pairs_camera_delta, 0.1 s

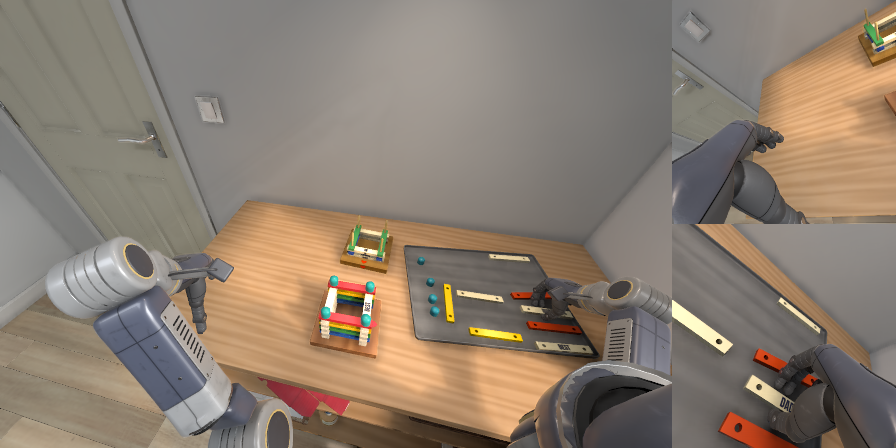R 547 226 680, 0 77 64, 16 -63 76, 24, tips 15 27 125, 24 66 125, 7 66 126, -10 40 66, -22 39 60. L -243 142 493, 0 77 64, 13 63 -77, 96, tips 15 12 123, 21 -106 124, 4 -106 125, -13 -107 122, -28 -104 102. Base. Camera 627, 0 -77 -64

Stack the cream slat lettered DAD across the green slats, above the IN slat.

R: position x=+1 y=+2 z=+1 grip=-2 thumb thumb_x=+0 thumb_y=+3 thumb_z=+0 index index_x=+0 index_y=-2 index_z=+0 middle middle_x=+0 middle_y=-2 middle_z=+0 ring ring_x=+0 ring_y=+0 ring_z=-1 little little_x=+0 little_y=+0 little_z=+0 | L: position x=+0 y=+0 z=+0 | base forward=+0 left=+0 turn_left=+0.0
